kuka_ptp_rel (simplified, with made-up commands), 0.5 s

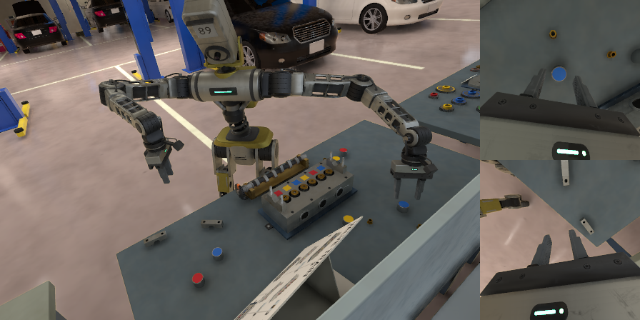R joints 108 31 -106 96 -75 82 -42, 456 -116 221, 0 0 -100, 97 24 0, 35. L joints 117 107 -129 72 -85 62 -30, 272 680 70, 26 2 -97, 9 -100 0, 54. Torso joints 457. Base. Camera 1043 408 758, -76 -31 -57, -29 95 -14

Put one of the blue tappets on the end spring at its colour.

R: PTP_REL {A1 -0.01, A2 -0.06, A3 0.00, A4 -0.07, A5 0.01, A6 0.02, A7 -0.01}
L: PTP_REL {A1 0.14, A2 -0.76, A3 -2.84, A4 -1.11, A5 1.72, A6 -2.34, A7 -0.84}
